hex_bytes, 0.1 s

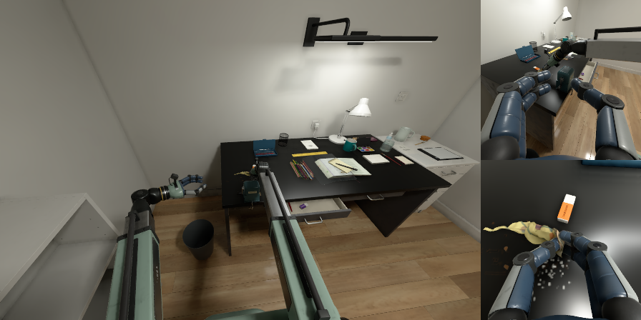R 104 753 866, -8 74 67, 98 -6 19, 0, tips 0 -7 146, 12 6 148, -12 5 147. L -183 538 544, 82 17 54, 55 0 -84, 30, tips 0 24 146, 12 -23 146, -12 -23 146. Camera 1535, 0 60 80, 100 0 0

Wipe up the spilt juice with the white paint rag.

7EB8277EF8027D5801FFF800800800800800800800800800800800800800800800C22800800800800800800800800800
